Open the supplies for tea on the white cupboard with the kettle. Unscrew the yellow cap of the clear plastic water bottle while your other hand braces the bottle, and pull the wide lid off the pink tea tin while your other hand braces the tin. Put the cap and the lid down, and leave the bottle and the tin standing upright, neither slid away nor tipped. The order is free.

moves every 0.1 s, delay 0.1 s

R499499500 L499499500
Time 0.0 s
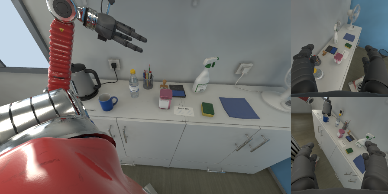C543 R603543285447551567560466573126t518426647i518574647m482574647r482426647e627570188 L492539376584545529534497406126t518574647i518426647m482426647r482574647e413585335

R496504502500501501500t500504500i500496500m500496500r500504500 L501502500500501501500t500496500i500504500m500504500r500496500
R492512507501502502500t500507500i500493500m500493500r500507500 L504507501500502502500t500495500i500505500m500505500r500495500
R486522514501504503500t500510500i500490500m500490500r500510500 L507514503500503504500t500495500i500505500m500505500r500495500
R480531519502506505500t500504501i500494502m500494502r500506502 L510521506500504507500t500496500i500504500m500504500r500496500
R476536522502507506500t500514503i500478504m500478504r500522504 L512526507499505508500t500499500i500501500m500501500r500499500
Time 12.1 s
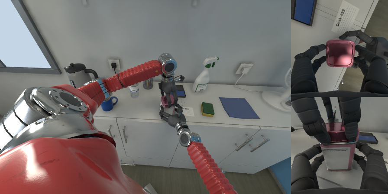C543 R537637372475517595597501525067t518457646i518540646m482540646r482457646e566609237 L536621375517598504525500403074t519547647i518457647m482456647r482547647e449584353

L499497499
L499493499
L500490499
L500487499
L499487500
L499485500
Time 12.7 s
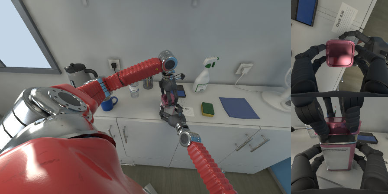C543 R537637372475517595597501525067t518457646i518540646m482540646r482457646e567609237 L536617375517598504525500403074t519546646i518457647m482456646r482547647e450584353

L500484500
L500486499
L500490499
L499495500
L499498500
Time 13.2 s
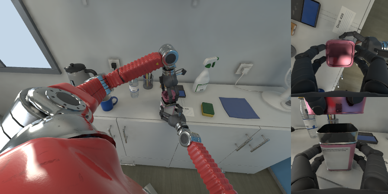C543 R537637372475517595597501525067t518457646i518540646m482540646r482457646e567609237 L536611375517598504525500403074t519546646i518457647m482456646r482547647e451581355

hold
hold
L495498508500498500500
L488496519500495500500
L480495532500493500500
L475495541500491500500
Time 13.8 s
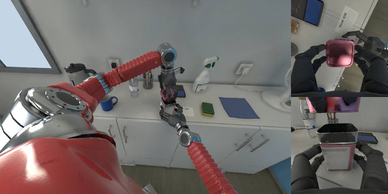C543 R537637372475517595597501525067t518457646i518540646m482540646r482457646e566609237 L532610381517598505530500405074t519546646i518457647m482456646r482547647e447578356

L473497543500489500500
L472501545501487500500
L473509543501485500500
L476520538500484500500
L483533527500483500500
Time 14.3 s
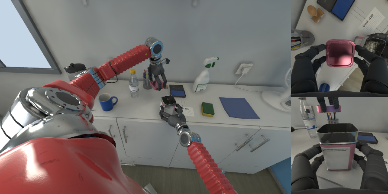C543 R537637372475517595597501525067t518457646i518540646m482540646r482457646e567609237 L519612402515598508549500413074t519546646i518457647m482456646r482547647e443574356

L490543515501483500500e500516493
L496547506501484500500e502520491
L499544501501486500500e503519491
L500537499501490500500
L500530498501494500500
